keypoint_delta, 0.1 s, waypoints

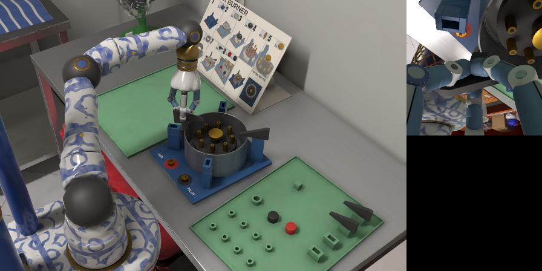R -56 1001 1150, -8 96 -28, 84 -9 -54, 5, tips 0 -11 144, 7 -1 144, -13 8 146. Base. Camera 1175, 0 69 73, 100 0 0

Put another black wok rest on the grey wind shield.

R473503526500500500487499500t500508495i485499492m518488488 B500499500
